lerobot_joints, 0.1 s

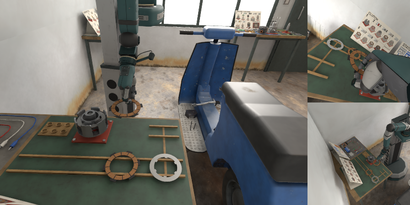R joints 84 56 125 -37 13, 126 -447 133, 13 1 -99, -8 -100 -2, 7, tips 18 32 106, 18 62 108, 7 45 63. Torso joints 830. Base. Camera 310 -981 499, -14 82 -55, 98 19 3
{"j1.pos": 84.4, "j2.pos": 55.6, "j3.pos": 124.8, "j4.pos": -37.1, "j5.pos": 12.6, "grip.pos": 7, "thumb_x.pos": 17.9, "thumb_y.pos": 31.7, "thumb_z.pos": 106.0, "index_x.pos": 17.8, "index_y.pos": 62.1, "index_z.pos": 108.2, "middle_x.pos": 6.8, "middle_y.pos": 45.0, "middle_z.pos": 62.9, "t1.pos": 829.6, "forward.pos": 0.0, "left.pos": 0.0, "turn_left.pos": 0.0}

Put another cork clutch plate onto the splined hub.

{"j1.pos": 90.9, "j2.pos": 55.7, "j3.pos": 123.5, "j4.pos": -35.8, "j5.pos": 11.3, "grip.pos": 0, "thumb_x.pos": 17.9, "thumb_y.pos": 36.2, "thumb_z.pos": 104.0, "index_x.pos": 19.0, "index_y.pos": 55.3, "index_z.pos": 104.5, "middle_x.pos": 6.8, "middle_y.pos": 45.0, "middle_z.pos": 62.8, "t1.pos": 829.7, "forward.pos": 0.0, "left.pos": 0.0, "turn_left.pos": 0.0}
